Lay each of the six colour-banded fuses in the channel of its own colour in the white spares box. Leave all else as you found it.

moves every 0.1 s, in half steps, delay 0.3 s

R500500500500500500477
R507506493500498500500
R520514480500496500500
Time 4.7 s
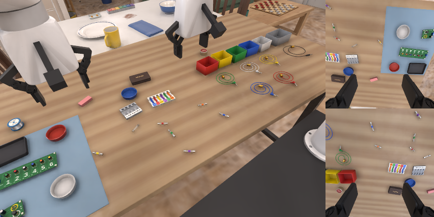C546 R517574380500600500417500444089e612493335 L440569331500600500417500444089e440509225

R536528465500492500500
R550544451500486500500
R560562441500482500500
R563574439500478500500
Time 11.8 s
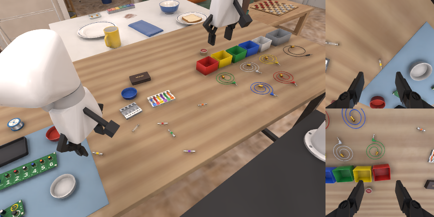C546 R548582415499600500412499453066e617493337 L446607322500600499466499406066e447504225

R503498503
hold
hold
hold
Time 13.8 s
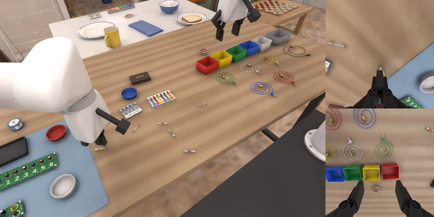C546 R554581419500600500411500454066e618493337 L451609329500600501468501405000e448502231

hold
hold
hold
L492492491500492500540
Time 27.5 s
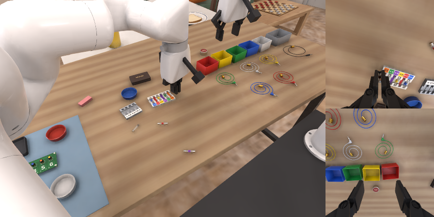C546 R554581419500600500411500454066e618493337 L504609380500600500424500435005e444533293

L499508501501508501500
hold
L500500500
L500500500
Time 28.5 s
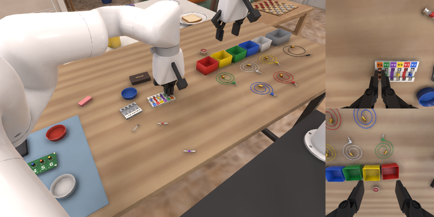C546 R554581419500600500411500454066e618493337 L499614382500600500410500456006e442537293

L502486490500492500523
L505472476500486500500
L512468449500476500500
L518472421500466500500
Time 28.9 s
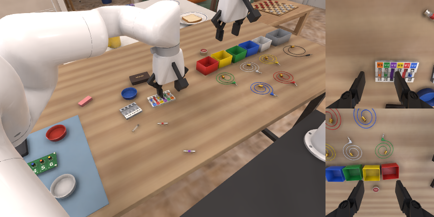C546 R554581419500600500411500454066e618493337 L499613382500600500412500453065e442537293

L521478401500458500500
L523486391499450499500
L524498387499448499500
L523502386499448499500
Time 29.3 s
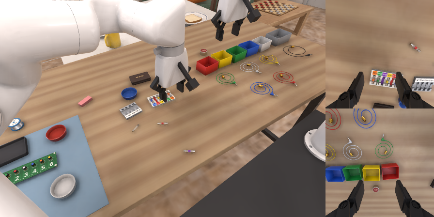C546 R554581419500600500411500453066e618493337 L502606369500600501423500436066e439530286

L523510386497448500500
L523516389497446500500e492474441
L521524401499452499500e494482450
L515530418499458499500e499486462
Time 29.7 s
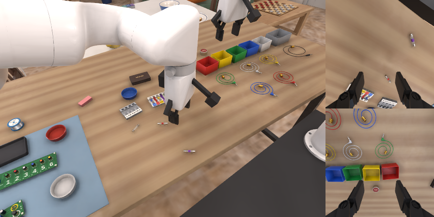C546 R554581419500600500411500454066e618493337 L507606344500600501454501411066e435520271

L513532442499468499500e503488480
L507530468500478500500e506492494
L503522486
L501512496
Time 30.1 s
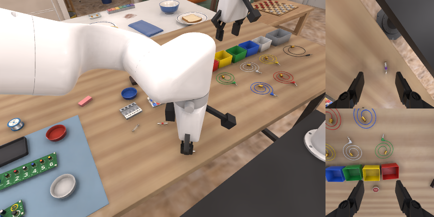C546 R554581419500600500411500454066e618493337 L511612324500600500487500401066e434515260

hold
hold
L500500500500498500500
hold
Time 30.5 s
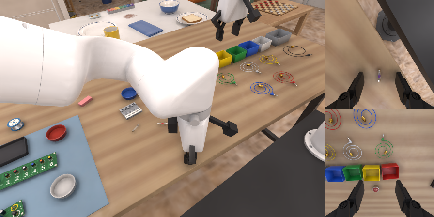C546 R554581419500600500411500454066e618493337 L512616321500600500494500400066e435514259

hold
L500500500500500500460
L500500500500500500460
L500500500500500500460
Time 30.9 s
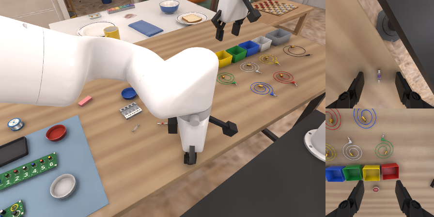C546 R554581419500600500411500454066e618493337 L512616321500600500495500400066e435514259

L500500500500500500460
L500500500500500500465
hold
hold
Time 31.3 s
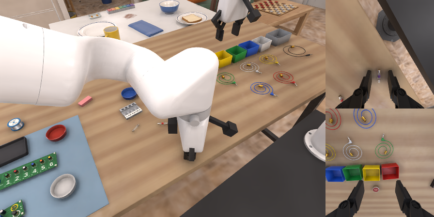C546 R554581419500600500411500454066e618493337 L512616321500600500495500400025e435514259

hold
L500496503500502500500
L497482511500508500500
L493466524500514500500
L481460552499526499500
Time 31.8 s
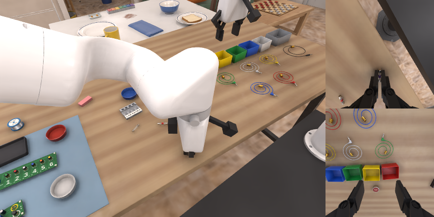C546 R554581419500600500411500454066e618493337 L512616321500600500495500400005e435514259

L474462582500538500500e494520531
L465470607499550501500e497526551
L462480616499558501500e502530562
L459492621500560500500e506534567
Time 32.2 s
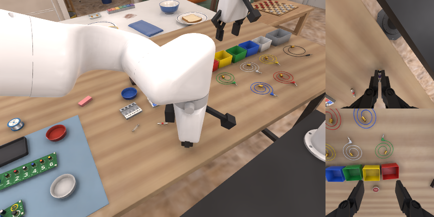C546 R554581418500600500411500454066e618493337 L510610327500600500483501402005e434515259

L459502624503560500500e509540569
L463510617503558500500e512544567
L465518604501556501500e513546562
L471526585501548501500
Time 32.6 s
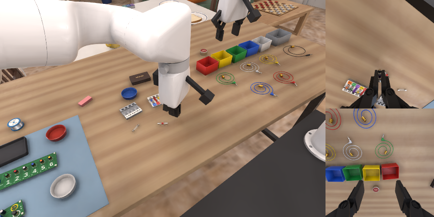C546 R554581418500600500411500453066e618493337 L502605352500600499445499417005e434522272

L479530562501538501500
L491526537503524500500
L497520517503512500500
L500512506
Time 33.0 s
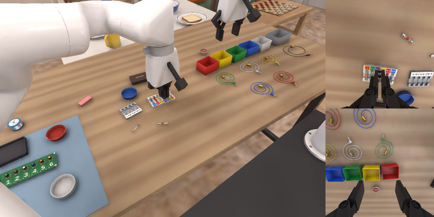C546 R554581419500600500411500454066e618493337 L494609374500600499416499446005e437532286

L501506501
hold
hold
hold
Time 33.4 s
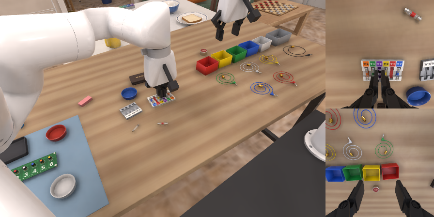C546 R554581419500600500411500454066e618493337 L493613379500600499410500456005e438536289

hold
L501500501500500500540
L501500501500498500540
L500500500500496500540
L499498499500494500540
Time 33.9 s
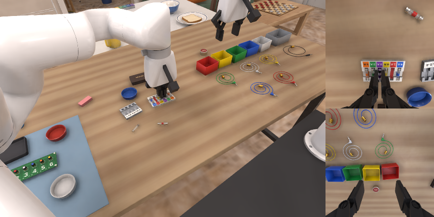C546 R554581419500600500411500454066e618493337 L493614379500600500410500456005e438536289

L500486492500488500527
L502474479500478500500
L502470456500460500500
L501474429500440500500
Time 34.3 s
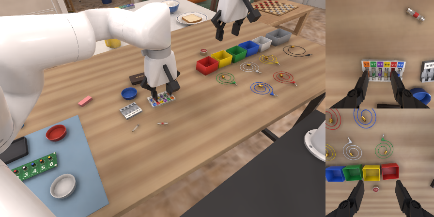C546 R554581419500600500411500454066e618493337 L493613379500600500411500454058e438536289

L500488411500422500500
L503502405500414500500
L502518411499416499500
L501528426499424499500
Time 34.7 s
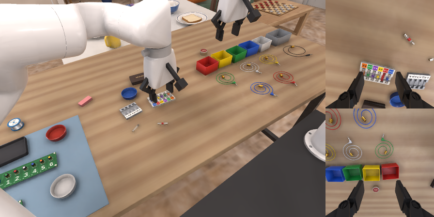C546 R554581419500600500411500454066e618493337 L493608372500600500425500434066e435529281

L501532452499442499500
L500528475500462500500
L499520490500480500500
L500512497
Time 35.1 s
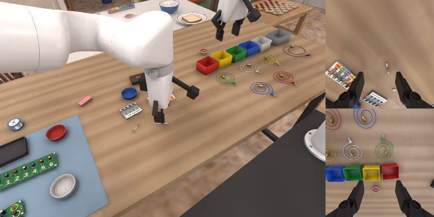C546 R554581419500600500411500454066e618493337 L493611351500600500484500401066e434520268

hold
hold
hold
L499500501
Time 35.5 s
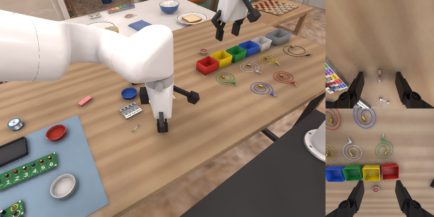C546 R554581419500600500411500453066e618493337 L493615348500600500503500400066e435518266

hold
hold
L499500501
hold
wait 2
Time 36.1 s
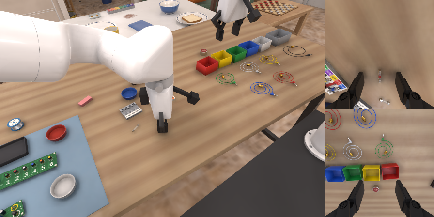C546 R554581419500600500411500454066e618493337 L493616348500600500502500400066e435518266

L500500500500500500460
L500500500500500500460
L500500500500500500460
L500500500500500500460
L500500500500500500465
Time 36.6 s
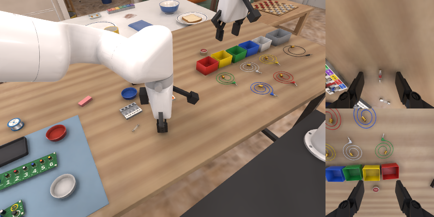C546 R554581419500600500411500454066e618493337 L493616348500600500502500400065e434518266

hold
hold
hold
L500494503500504500500
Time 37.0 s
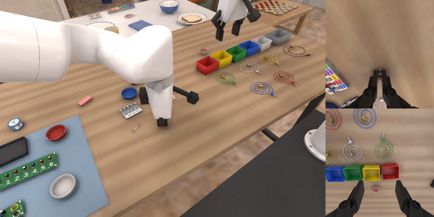C546 R554581419500600500411500454066e618493337 L493616348500600500502500400006e434518266

L499482507500512500500
L494474523500528500500
L490472541497546500500
L487476561497562500500
